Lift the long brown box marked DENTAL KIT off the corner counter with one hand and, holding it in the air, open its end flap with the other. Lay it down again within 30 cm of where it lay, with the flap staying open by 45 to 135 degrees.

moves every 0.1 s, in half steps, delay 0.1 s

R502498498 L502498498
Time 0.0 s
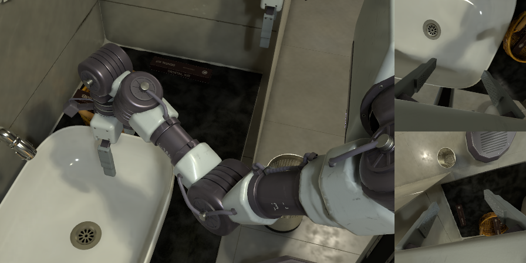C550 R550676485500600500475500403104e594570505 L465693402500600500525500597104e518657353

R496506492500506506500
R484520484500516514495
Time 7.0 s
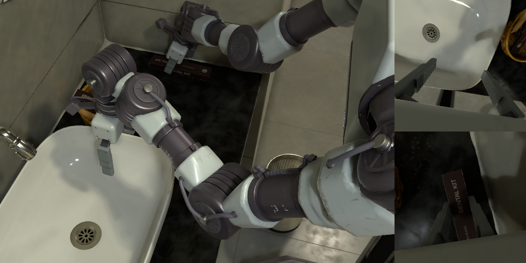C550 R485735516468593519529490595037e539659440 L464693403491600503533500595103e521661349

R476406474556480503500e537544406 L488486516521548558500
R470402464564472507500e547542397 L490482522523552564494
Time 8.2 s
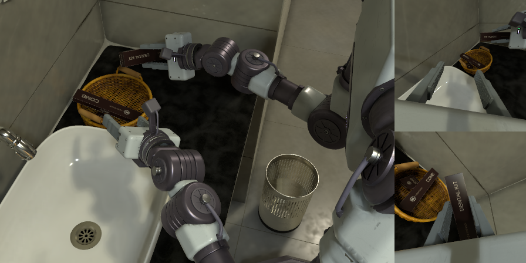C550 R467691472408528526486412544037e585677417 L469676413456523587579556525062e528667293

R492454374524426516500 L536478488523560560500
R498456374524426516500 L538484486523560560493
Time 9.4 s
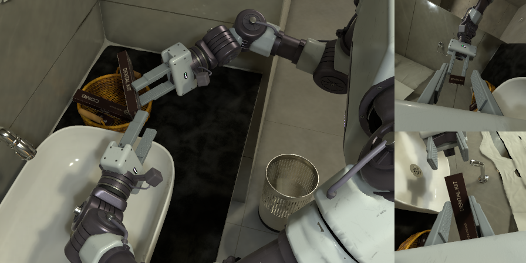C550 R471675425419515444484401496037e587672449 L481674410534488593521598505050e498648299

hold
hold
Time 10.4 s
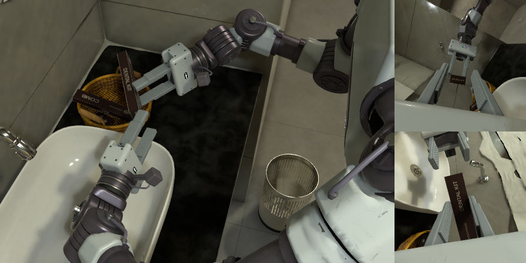C550 R470676426419515444484401496037e587672449 L481674411533488594521598505050e498648299

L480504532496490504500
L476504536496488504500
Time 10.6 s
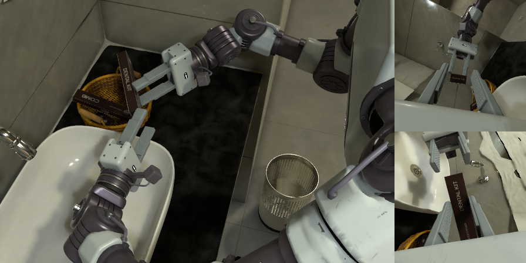C550 R470676425419515444484401496037e587672449 L479674413531489594519598505050e498649301

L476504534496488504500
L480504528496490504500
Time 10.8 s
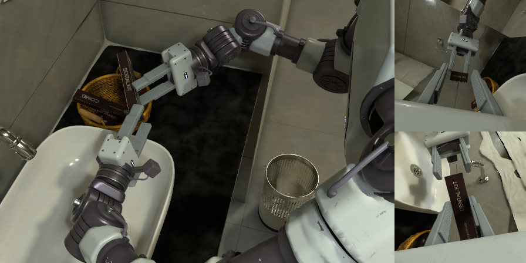C550 R470676426419515444484401496037e587672449 L477675417528491596518598504050e497649304

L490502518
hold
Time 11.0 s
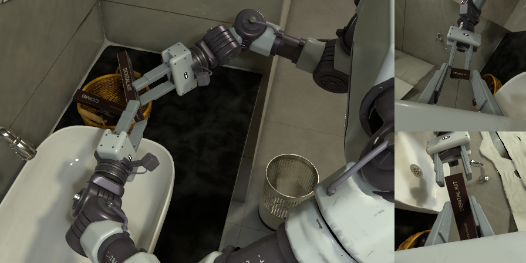C550 R470676426419515444484401496037e587672449 L475675420525493597517599503050e497649305

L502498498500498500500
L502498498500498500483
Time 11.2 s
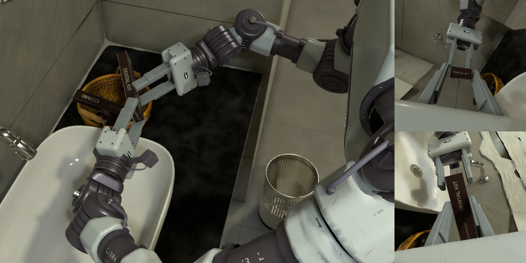C550 R470676426419515444484401496037e587672449 L474675420525493597517599503050e497649305

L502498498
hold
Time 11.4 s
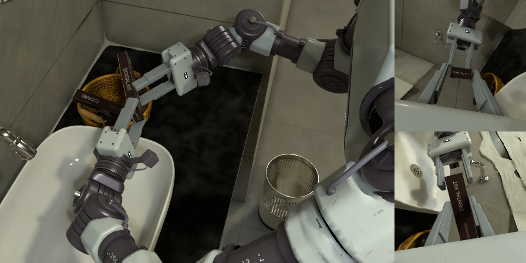C550 R470676426419515444484401496037e587672449 L474675420524493597517599503042e498650305

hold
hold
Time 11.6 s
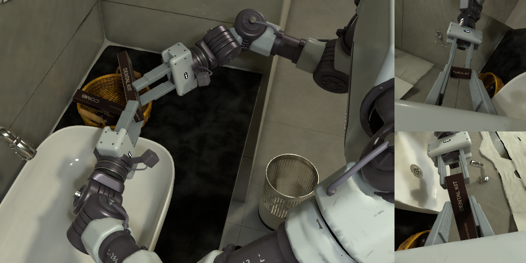C550 R470676426419515444484401496036e587672449 L474675420524493597517599503038e498650305

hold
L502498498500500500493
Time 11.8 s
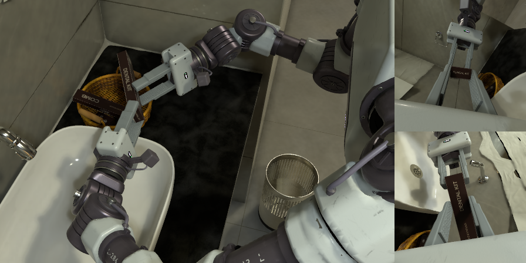C550 R470676426419515444484401497036e587672449 L474675420524493597517599503038e498650305

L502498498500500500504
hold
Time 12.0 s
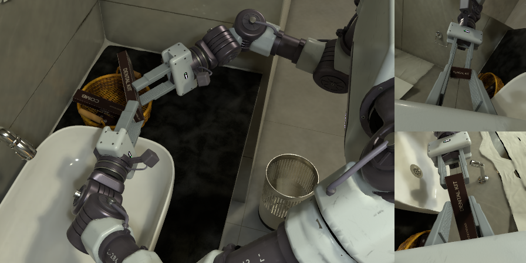C550 R470676426419515444484401497036e587672449 L474675420524493597517599503038e498650305

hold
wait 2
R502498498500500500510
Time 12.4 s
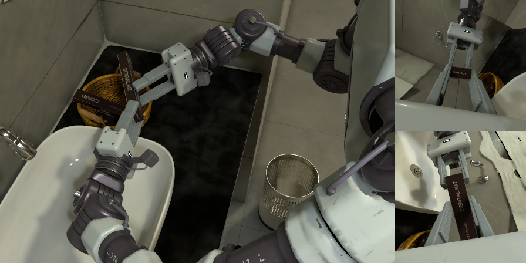C550 R470676426419515444484401497036e587672449 L474675420524493597517599503038e498650305

hold
hold
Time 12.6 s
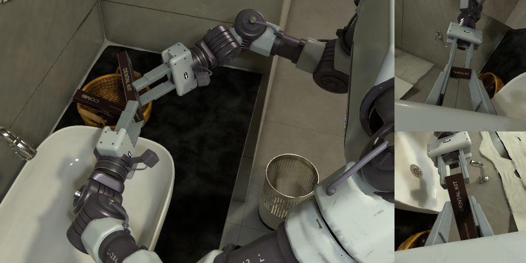C550 R470676426419515444484401497040e587672449 L474675420524493597517599503038e498650305

hold
hold
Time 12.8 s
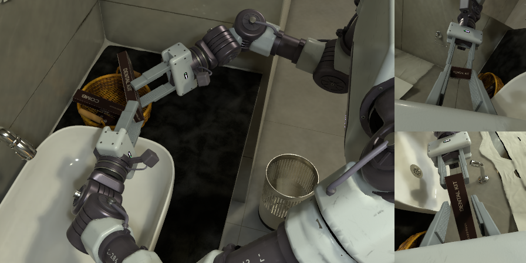C550 R470676425419515444484401497046e587672449 L474675420524493597517599503038e498650305

hold
L508496498
L516496500
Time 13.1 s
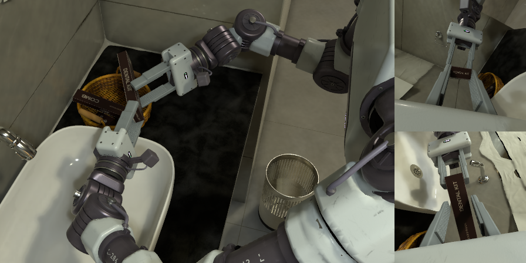C550 R470676426419515444484401497046e587672449 L475675420524493597517599503038e498650305

L520494502
L516496502
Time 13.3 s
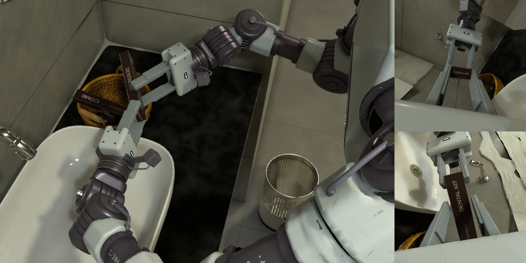C550 R470676425419515444484401497046e587672449 L476675420524493597517599503038e498650304

L512496502
hold
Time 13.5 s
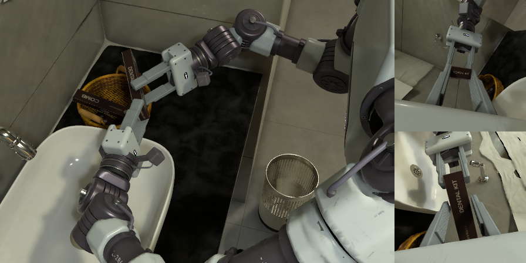C550 R470676425419515444484401497046e587672449 L477675421524493597517599503038e499651304

hold
hold
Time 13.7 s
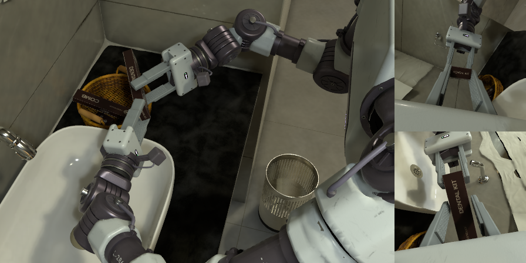C550 R470676426419515444484401497046e587672449 L478675421524493597517599503038e499651304

R502498500502500500487
hold
hold
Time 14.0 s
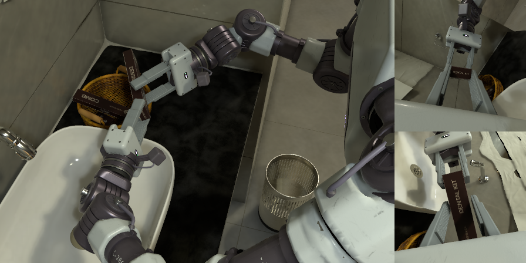C550 R470676426419516444484401496038e587671449 L478675421524493597517599503038e499651304

hold
hold
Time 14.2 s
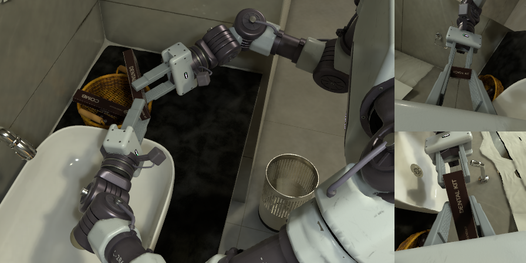C550 R470676426419516444484401496037e587671449 L478675421524493597517599503037e499651304

hold
R502498498500500500494
hold
